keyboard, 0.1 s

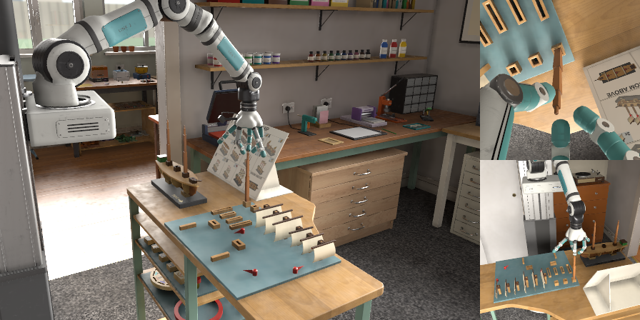R 35 466 1538, 0 100 0, 71 0 70, 26, tips 0 -21 147, 112 -37 130, 13 17 147, -12 17 147, -112 -36 130. Base. Camera 703, 0 31 95, 100 -2 0

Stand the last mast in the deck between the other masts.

> a1 f13
